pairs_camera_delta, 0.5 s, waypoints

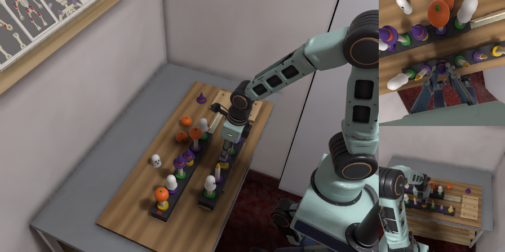R 124 92 1161, -12 64 76, 43 -66 62, 24. Base. Camera 1035, -1 -68 -73

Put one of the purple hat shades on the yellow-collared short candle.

position x=+0 y=+9 z=+10 rotation rx=+0.1 ry=+0.6 rz=+0.0 grip=+11
